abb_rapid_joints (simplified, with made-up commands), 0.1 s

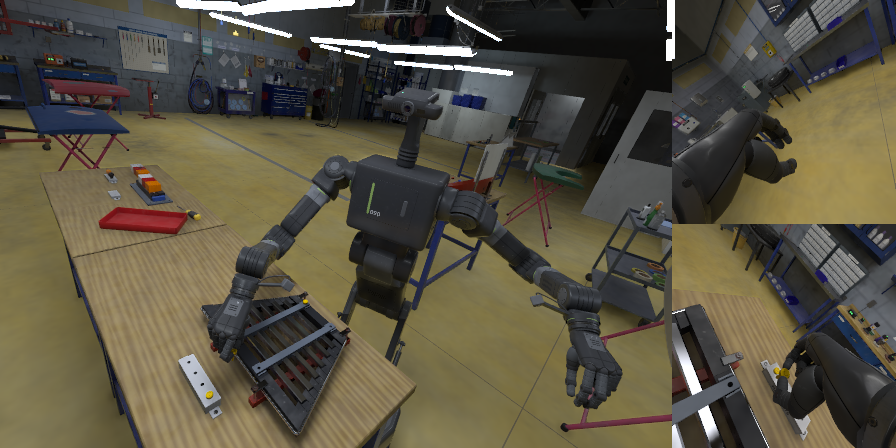R joints 38 18 -26 85 25 -68 10, 606 -157 958, 14 4 -99, 96 25 14, 4, tips 18 33 106, 18 59 108, 6 45 63, -10 42 56, -22 42 51. L joints -42 47 54 118 57 -48 8, 332 565 1043, 36 9 -93, -90 -24 -37, 23, tips 16 -28 125, 24 -65 126, 6 -65 125, -10 -40 66, -22 -39 60. Torso joints 392. Base. Camera 1014 218 1587, -84 -35 -43, -44 88 15
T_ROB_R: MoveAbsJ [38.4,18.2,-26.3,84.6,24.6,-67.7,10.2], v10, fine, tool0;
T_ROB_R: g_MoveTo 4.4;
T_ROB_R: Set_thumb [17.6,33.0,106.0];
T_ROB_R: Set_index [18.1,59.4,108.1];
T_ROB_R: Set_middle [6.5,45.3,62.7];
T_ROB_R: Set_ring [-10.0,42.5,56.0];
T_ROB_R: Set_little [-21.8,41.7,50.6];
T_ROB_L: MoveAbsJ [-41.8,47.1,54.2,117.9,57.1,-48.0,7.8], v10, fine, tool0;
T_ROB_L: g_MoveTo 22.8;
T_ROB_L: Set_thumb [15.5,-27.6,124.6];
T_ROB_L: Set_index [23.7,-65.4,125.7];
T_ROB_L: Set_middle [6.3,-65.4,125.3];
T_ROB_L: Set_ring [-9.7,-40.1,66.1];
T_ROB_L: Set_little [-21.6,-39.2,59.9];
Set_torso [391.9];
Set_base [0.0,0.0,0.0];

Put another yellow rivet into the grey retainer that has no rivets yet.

T_ROB_R: MoveAbsJ [37.8,17.9,-28.5,87.8,29.1,-71.3,6.5], v300, fine, tool0;
T_ROB_R: g_MoveTo 0.0;
T_ROB_R: Set_thumb [18.2,37.4,103.8];
T_ROB_R: Set_index [19.2,52.8,105.3];
T_ROB_R: Set_middle [6.5,44.9,63.0];
T_ROB_R: Set_ring [-10.1,42.6,55.9];
T_ROB_R: Set_little [-21.4,41.7,50.4];
T_ROB_L: g_MoveTo 22.7;
T_ROB_L: Set_thumb [15.4,-26.9,124.4];
T_ROB_L: Set_index [23.7,-65.3,125.7];
T_ROB_L: Set_middle [6.1,-65.0,125.3];
T_ROB_L: Set_little [-21.4,-39.2,60.0];
Set_base [0.0,-0.1,0.0];
